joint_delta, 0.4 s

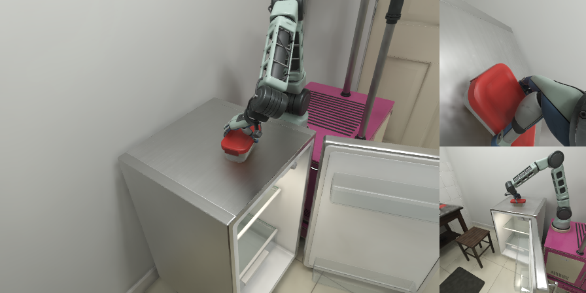R joints -5 13 17 108 -39 84 103, 736 -18 905, -30 -9 -95, 27 -96 1, 81, tips 11 -13 101, 16 96 99, 3 92 105, -11 92 101, -24 86 86. Camera 1404 487 1504, -59 -54 -60, -63 77 -7

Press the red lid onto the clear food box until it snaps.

R501496548511453461446499t500510502i501493503m501489502r500496501
